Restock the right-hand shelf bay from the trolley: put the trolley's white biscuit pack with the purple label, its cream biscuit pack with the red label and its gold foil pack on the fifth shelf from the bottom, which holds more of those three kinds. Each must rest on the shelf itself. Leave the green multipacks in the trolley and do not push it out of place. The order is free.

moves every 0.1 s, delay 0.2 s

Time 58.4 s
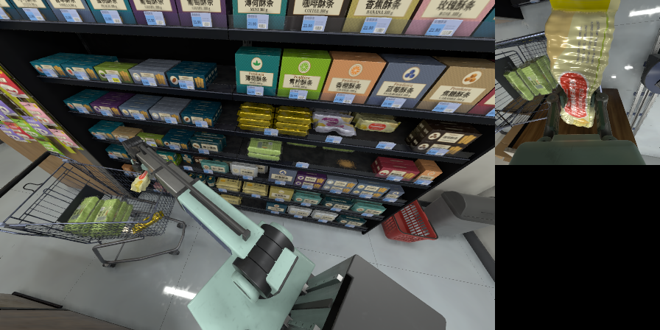C548 R368679396481598503594519473035e397623378

R570484506500509501500
R571483506500509501500
R571484505500509501500
R571484504500509501500
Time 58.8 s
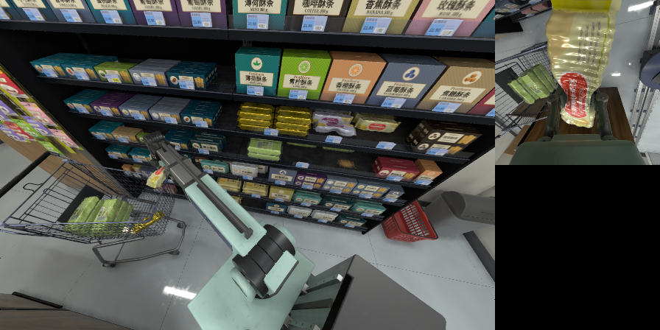C548 R394673398480598504590520462035e420619377

R570483503500510501500
R570483503500510501500
R571483503500510501500
R571482503500510501500
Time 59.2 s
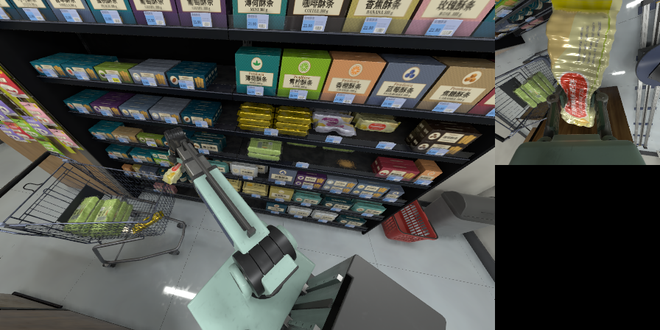C548 R415668399479598506585522453035e442615376

R571482503500510501500
R570482504500510501500
R570481505500510501500
R569481505501509501500
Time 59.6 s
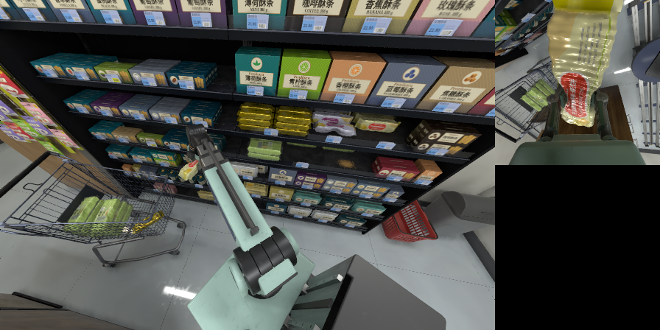C548 R439662401478597509579523443035e463610374

R569480506501509501500
R569480507501510501500
R570480508501510501500
R570480508501510502500
